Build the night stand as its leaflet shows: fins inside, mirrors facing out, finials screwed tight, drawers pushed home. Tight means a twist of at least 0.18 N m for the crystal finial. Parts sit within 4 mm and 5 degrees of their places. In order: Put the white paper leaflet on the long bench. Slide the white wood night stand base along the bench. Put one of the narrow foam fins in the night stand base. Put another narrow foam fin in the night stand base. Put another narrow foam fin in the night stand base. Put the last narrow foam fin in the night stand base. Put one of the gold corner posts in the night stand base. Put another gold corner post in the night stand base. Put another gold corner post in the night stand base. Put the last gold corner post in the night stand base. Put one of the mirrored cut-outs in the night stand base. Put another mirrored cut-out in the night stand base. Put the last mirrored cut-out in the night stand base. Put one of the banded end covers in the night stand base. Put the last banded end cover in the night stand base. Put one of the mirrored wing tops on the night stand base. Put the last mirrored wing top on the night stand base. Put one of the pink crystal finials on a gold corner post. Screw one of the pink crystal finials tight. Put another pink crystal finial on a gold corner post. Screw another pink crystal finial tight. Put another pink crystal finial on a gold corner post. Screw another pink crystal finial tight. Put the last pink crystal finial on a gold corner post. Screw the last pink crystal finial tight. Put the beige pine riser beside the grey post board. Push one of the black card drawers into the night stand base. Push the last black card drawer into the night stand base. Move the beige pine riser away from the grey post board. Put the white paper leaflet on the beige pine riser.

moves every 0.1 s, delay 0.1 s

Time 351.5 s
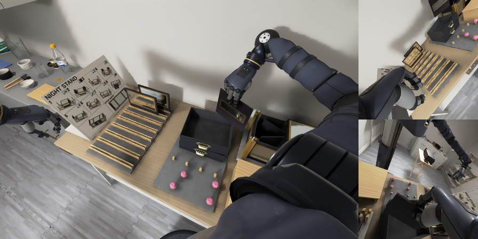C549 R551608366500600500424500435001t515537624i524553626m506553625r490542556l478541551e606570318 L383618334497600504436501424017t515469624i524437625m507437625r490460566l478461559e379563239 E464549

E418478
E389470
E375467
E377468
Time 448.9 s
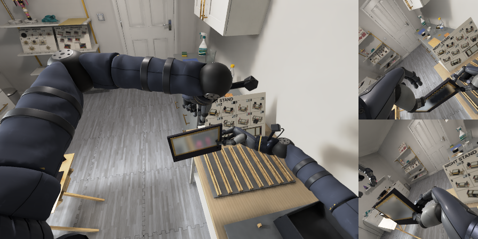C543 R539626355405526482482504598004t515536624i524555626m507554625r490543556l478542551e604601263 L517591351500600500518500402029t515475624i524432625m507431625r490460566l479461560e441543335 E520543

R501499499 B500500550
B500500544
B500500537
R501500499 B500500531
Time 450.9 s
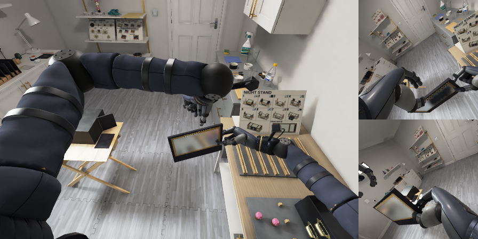C542 R540626355405527482483503598004t516536624i524555626m507554625r490543556l478542551e604601263 L517591351500600500518500402029t515475624i524432625m507431625r490460566l479461560e442543336 E520543

B500500484
B501500468
R503501500 L503500500 B500500452
L504499497 B500500440
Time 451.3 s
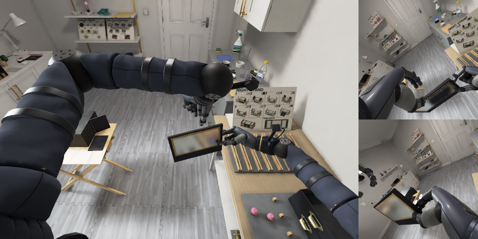C543 R540626354405527482482504598004t516536624i524555626m507554625r490543556l478542551e604601263 L517592351500600500518500402029t515475624i524432625m507431625r490460566l479461560e440543333 E520543

R503498496 B500500433
R502499497 L502499497 B500500429
L500500500500501500500 B500500429
B500500434
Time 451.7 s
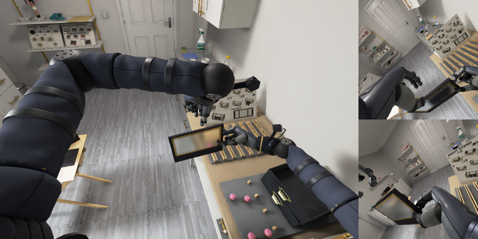C542 R540626355405526482482504598004t516536624i524555626m507554625r490543556l478542551e603601266 L518591351500600500517500402029t515475624i524432625m507431625r490460566l479461560e438543334 E520543

B500500442
B500500454
R498499499 L498499499 B500500468
B500500484
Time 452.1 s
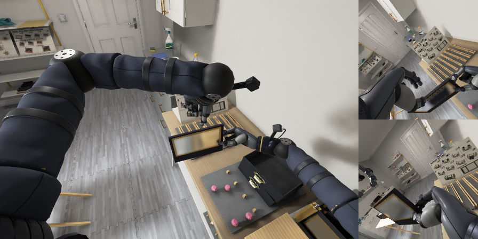C543 R540626355405526482483504598004t516536624i524555626m507554625r490543556l478542551e603601264 L518591351500600500517500401029t515475624i524432625m507431625r490460566l479461560e440543334 E520543

R496500501t500510497m499496499 L496500501500499500500
hold
hold
hold
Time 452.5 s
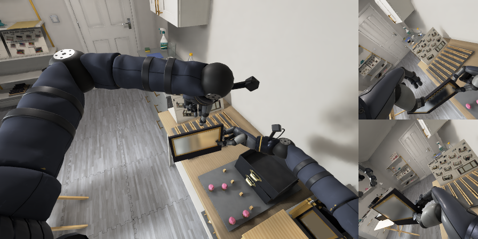C543 R540626355405526482482504598004t515536624i524554625m506555625r490543556l478542551e604601262 L517591351500600500518500402029t515475624i524432625m507431625r490460566l479461560e442543335 E520543

hold
hold
hold
hold
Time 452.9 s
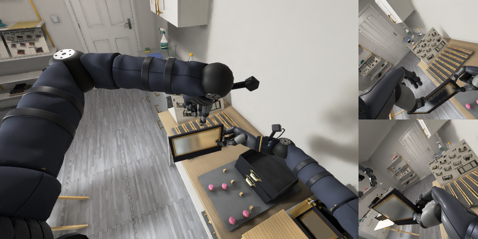C543 R540626355405526482482504598004t515536624i524554625m506554625r490543556l478542551e604601263 L517591351499600500517500402029t515475624i524432625m507431625r490460566l479461560e441543335 E520543

hold
E489503
E463508
E429514
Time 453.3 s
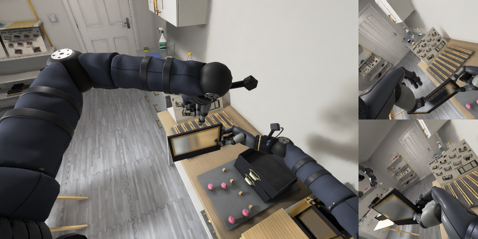C543 R537626356406526480480504598004t515536624i524554625m506554625r490543556l478542551e603601265 L515591351500600500520500402029t515475624i524432625m507431625r490460566l479461560e439543334 E519543

E398520
E379524
E376525
E390522
